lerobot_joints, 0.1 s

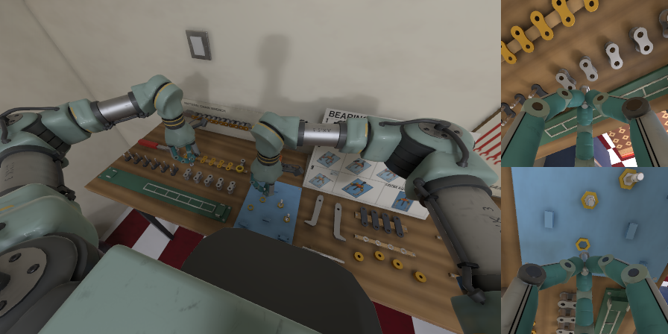R joints 91 1 -97 96 -121 100 87, 425 89 86, -1 0 -100, -93 38 1, 3, tips 0 -10 146, 9 5 146, -8 4 147. L joints 83 68 -80 112 -130 115 -85, 440 380 122, 0 0 -100, 0 -100 0, 2, tips 0 9 146, 8 -4 146, -8 -5 146. Torso joints 331. Base. Head 19 48. Camera 114 29 564, 62 22 -76, 33 -94 0
{"right_j1.pos": 91.3, "right_j2.pos": 0.9, "right_j3.pos": -96.7, "right_j4.pos": 96.3, "right_j5.pos": -120.6, "right_j6.pos": 99.7, "right_j7.pos": 86.8, "right_grip.pos": 2, "right_thumb_x.pos": 0.0, "right_thumb_y.pos": -9.6, "right_thumb_z.pos": 145.7, "right_index_x.pos": 9.1, "right_index_y.pos": 4.9, "right_index_z.pos": 146.0, "right_middle_x.pos": -7.6, "right_middle_y.pos": 4.0, "right_middle_z.pos": 146.5, "left_j1.pos": 83.4, "left_j2.pos": 68.5, "left_j3.pos": -79.9, "left_j4.pos": 112.0, "left_j5.pos": -129.7, "left_j6.pos": 115.3, "left_j7.pos": -85.2, "left_grip.pos": 2, "left_thumb_x.pos": 0.0, "left_thumb_y.pos": 9.3, "left_thumb_z.pos": 146.1, "left_index_x.pos": 7.7, "left_index_y.pos": -4.2, "left_index_z.pos": 146.1, "left_middle_x.pos": -8.4, "left_middle_y.pos": -4.5, "left_middle_z.pos": 146.2, "t1.pos": 331.4, "forward.pos": 0.0, "left.pos": 0.0, "turn_left.pos": 0.0, "pan.pos": 19.2, "tilt.pos": 48.4}

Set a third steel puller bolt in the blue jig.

{"right_j1.pos": 89.6, "right_j2.pos": 0.5, "right_j3.pos": -98.3, "right_j4.pos": 94.6, "right_j5.pos": -120.5, "right_j6.pos": 97.4, "right_j7.pos": 81.5, "right_grip.pos": 0, "right_thumb_x.pos": 0.0, "right_thumb_y.pos": -3.8, "right_thumb_z.pos": 142.3, "right_index_x.pos": 2.5, "right_index_y.pos": 0.8, "right_index_z.pos": 142.3, "right_middle_x.pos": -0.4, "right_middle_y.pos": -0.1, "right_middle_z.pos": 142.3, "left_j1.pos": 83.4, "left_j2.pos": 68.5, "left_j3.pos": -79.9, "left_j4.pos": 112.0, "left_j5.pos": -129.7, "left_j6.pos": 115.3, "left_j7.pos": -85.2, "left_grip.pos": 0, "left_thumb_x.pos": 0.0, "left_thumb_y.pos": 1.2, "left_thumb_z.pos": 142.2, "left_index_x.pos": -2.5, "left_index_y.pos": 2.1, "left_index_z.pos": 140.2, "left_middle_x.pos": 2.1, "left_middle_y.pos": 0.9, "left_middle_z.pos": 140.1, "t1.pos": 331.4, "forward.pos": 0.0, "left.pos": 0.0, "turn_left.pos": 0.0, "pan.pos": 19.2, "tilt.pos": 48.4}
